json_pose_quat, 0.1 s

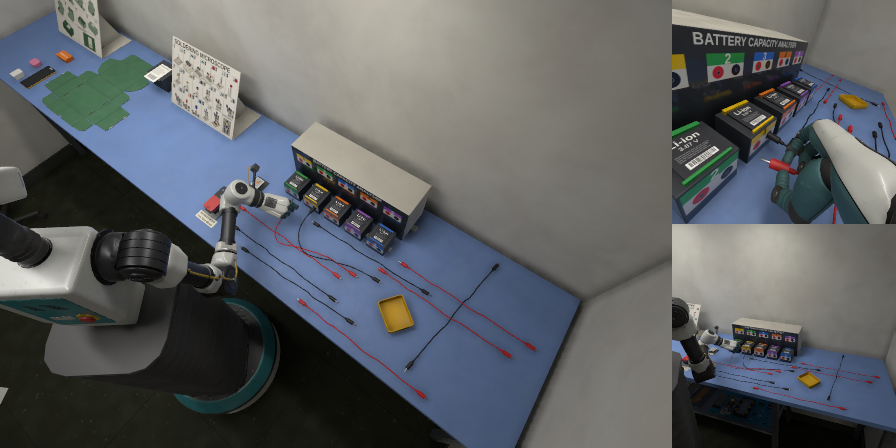R 390 -446 57, 29 -32 -90, -42 -89 19, 1, tips 18 35 105, 19 56 107, 6 45 63, -10 42 57, -22 42 51. Base. Camera -332 -622 1207, 49 0 -87, -4 -100 -3
{"arm": {"position": [0.390, -0.446, 0.057], "rotation": [0.134, 0.955, -0.194, 0.178], "gripper": 0.001, "thumb": [0.018, 0.035, 0.105], "index": [0.019, 0.056, 0.107], "middle": [0.006, 0.045, 0.063], "ring": [-0.010, 0.042, 0.057], "little": [-0.022, 0.042, 0.051]}, "base": [0.000, 0.000, 0.000]}

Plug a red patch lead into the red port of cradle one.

{"arm": {"position": [0.374, -0.471, 0.036], "rotation": [0.183, 0.930, -0.279, 0.151], "gripper": 0.000, "thumb": [0.020, 0.048, 0.098], "index": [0.021, 0.044, 0.100], "ring": [-0.011, 0.042, 0.056]}}
